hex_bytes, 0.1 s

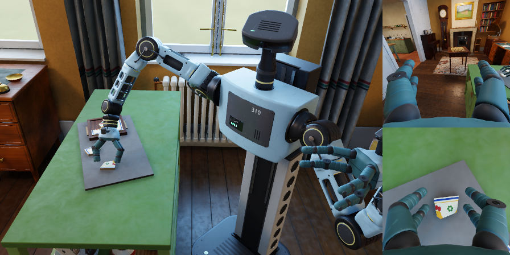R -334 816 1010, -4 78 -63, -100 0 6, 69, tips 19 -43 131, 19 43 131, -19 43 131, -19 -43 131. L 274 403 460, -98 7 -18, -18 7 98, 112, tips 19 66 131, 19 -66 131, -19 -66 131, -19 66 131. Base. Camera 1644, 1 54 84, 100 -2 0

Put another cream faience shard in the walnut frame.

7DB802839800800800613800800800800800800800800800800800800800800800800800800000800800800800800800800800800800800800800800800
